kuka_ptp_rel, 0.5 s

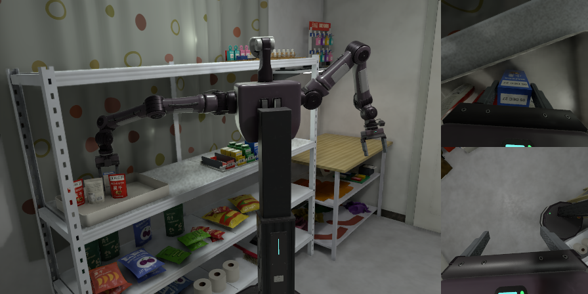R joints 9 137 -75 119 -38 15 78, 73 -589 127, -29 -10 -95, -20 98 -4, 110. L joints 77 105 -106 46 -70 22 50, 103 794 84, 1 1 -100, 27 -96 -1, 67. Torso joints 933. Base. Camera -1504 364 633, 96 -8 -26, -10 -99 -5

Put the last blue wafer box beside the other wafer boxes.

R: PTP_REL {A1 -0.03, A2 0.05, A3 0.20, A4 0.13, A5 -0.15, A6 -0.03, A7 0.15}
L: PTP_REL {A1 -0.14, A2 -2.02, A3 -2.75, A4 -2.37, A5 1.09, A6 2.70, A7 0.19}
